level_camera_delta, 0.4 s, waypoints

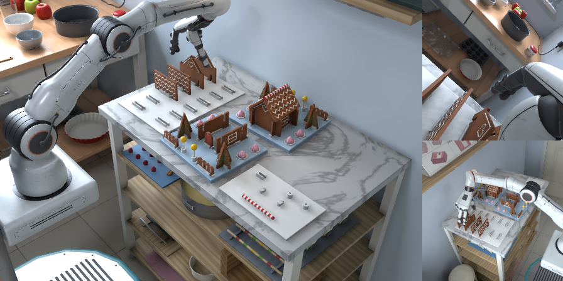R -72 905 1709, 7 99 7, -73 0 68, 136, tips 21 -15 175, 34 149 177, 9 149 178, -14 57 94, -31 56 85. Base. Camera 1031, 1 61 79, 100 -1 0

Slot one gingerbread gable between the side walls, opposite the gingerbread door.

R500557500501499499500t500500500i500500500m500500500r500500500l501500500 B500500500
